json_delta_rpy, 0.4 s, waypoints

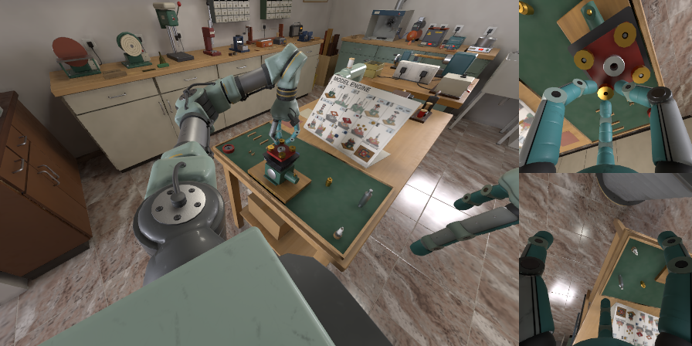R 383 -3 292, 0 0 -100, 0 100 0, 142, tips 0 -82 147, 71 41 147, -71 41 147. L 418 490 179, 0 0 -100, -98 -19 0, 28, tips 0 23 146, 19 -11 146, -19 -11 147. Base. Head 59 45. Camera 68 72 538, 37 61 -71, 85 -52 0

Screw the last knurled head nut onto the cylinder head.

{"right": {"position": {"x": -0.2, "y": -0.1, "z": 0.0}}, "left": {"position": {"x": -0.5, "y": 0.4, "z": -3.6}, "rotation": {"roll": -0.1, "pitch": 0.0, "yaw": 0.7}, "grip": 0.19, "thumb": {"thumb_x": 0.0, "thumb_y": -1.5, "thumb_z": 0.0}, "index": {"index_x": -1.4, "index_y": 1.0, "index_z": 0.0}, "middle": {"middle_x": 1.9, "middle_y": 1.0, "middle_z": -0.5}}, "base": {"forward": 0.1, "left": -0.1, "turn_left": 0.0}}
